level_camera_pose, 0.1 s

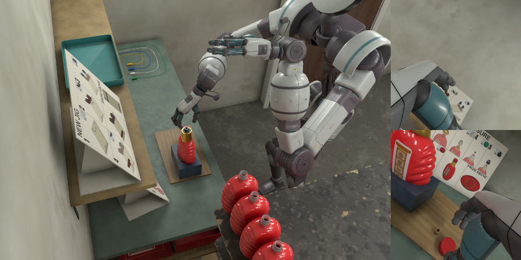R -8 1307 1274, 0 100 -2, -89 -1 -45, 60, tips 21 17 153, 34 97 155, 9 98 154. L 107 696 1069, -91 14 39, 41 35 84, 119, tips 21 14 152, 30 -130 154, 6 -130 154. Base. Camera 2188, 2 73 68, 100 -3 0
R498827569500600498411499455060t500500500i500500500m500500500 L527674517409514539541535584119t500500500i500500500m500500500 B500500500

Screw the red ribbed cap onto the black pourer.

R498832570500600500411500454055t500501500i500499500m500499500
